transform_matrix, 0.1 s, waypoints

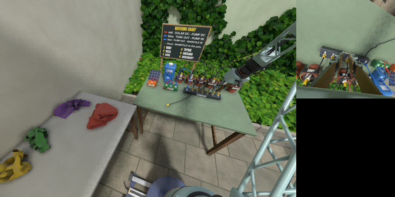R 906 -146 168, 26 23 -94, -23 96 17, 26. Base. Camera 56 235 782, 65 22 -73, 31 -95 0
matrix: -0.940 -0.226 0.257 0.906 -0.168 0.959 0.230 -0.146 -0.298 0.173 -0.939 0.168; gripper: 0.026
base: 0.000 0.000 0.000

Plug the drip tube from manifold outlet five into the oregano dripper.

matrix: -0.995 -0.044 0.094 0.876 -0.021 0.971 0.236 -0.095 -0.102 0.233 -0.967 0.184
